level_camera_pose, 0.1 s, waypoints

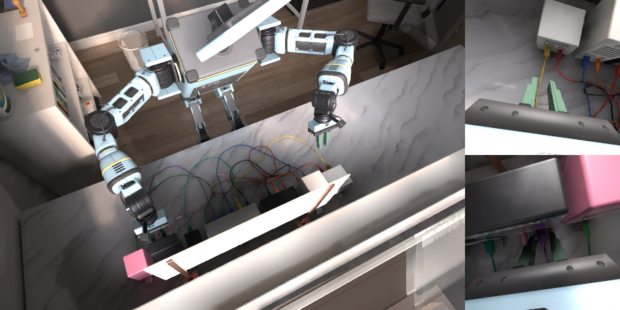R -271 1023 226, 17 91 -38, -91 -1 -42, 27. L 379 969 610, 18 91 -38, -91 0 -42, 22. Base. Camera 1069, 0 87 50, 100 0 0
R432756306517591462409499458027 L595742403518591462409500458022 B500500500

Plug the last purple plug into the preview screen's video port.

R427744318517591462409500458027 B500499500
